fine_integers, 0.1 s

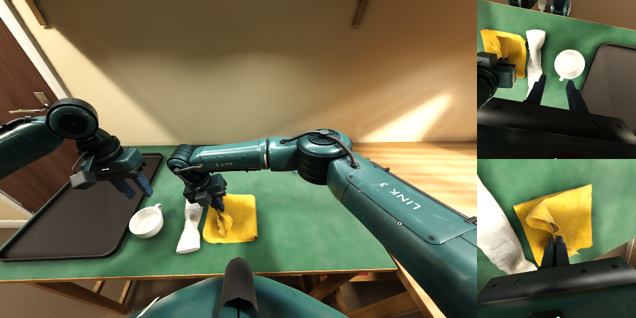R 414 60 858, -1 -35 -94, 0 -94 35, 3. L 382 256 973, 0 -16 -99, 1 99 -16, 40. Base. Head 0 40. Camera 114 0 1310, 77 0 -64, 0 -100 0
41419,5976,85815,27843,18,-152,259,38208,25568,97321,-233,-31301,2513,4031,0,0,0,3,6973

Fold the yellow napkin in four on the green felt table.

41439,7126,84447,27670,0,-67,0,38210,25559,97321,-236,-31301,2522,4031,-5,-3,0,2,6978
